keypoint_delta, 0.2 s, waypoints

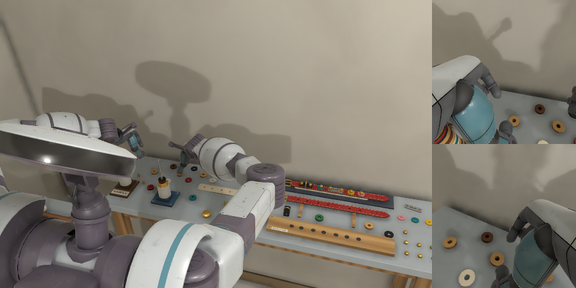R -227 1047 1365, -42 90 7, 16 0 99, 29, tips 24 24 134, 24 92 135, 9 54 92. L -386 951 1363, 41 91 9, 23 -1 -97, 29, tips 24 -24 134, 24 -92 135, 9 -54 92. Camera 1934, -4 57 82, 100 7 0

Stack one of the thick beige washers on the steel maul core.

R501532518501500505499499496t500500500i500500500m500500500 L498502499504498497502498506t500500500i500501500m500500500
